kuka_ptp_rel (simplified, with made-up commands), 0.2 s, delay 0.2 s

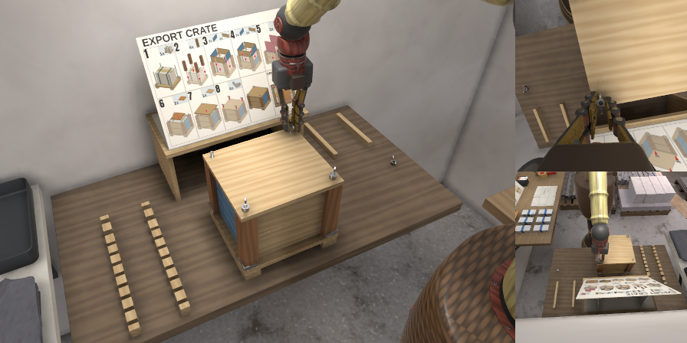R joints 15 45 26 62 0 48 -170, 724 -189 263, -1 0 -100, 43 90 -1, 16. Torso joints 406. Base. Camera 86 478 917, 57 -48 -67, -67 -75 -3

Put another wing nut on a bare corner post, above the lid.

PTP_REL {A1 -0.01, A2 0.10, A3 -0.04, A4 -0.10, A5 -0.01, A6 0.07, A7 0.02}
GRIP(0.5)
